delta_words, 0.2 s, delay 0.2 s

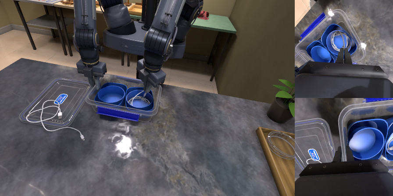R -201 479 594, 1 100 0, 98 -1 -19, 14. L 34 423 527, -7 98 17, 65 17 -74, 2. Base. Camera 560, 6 67 74, 100 -8 0

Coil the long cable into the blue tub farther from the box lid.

R down 1 tipaway 0 close 14 L left 32 down 23 away 6 cw 50 tipleft 12 close 2 B500500500
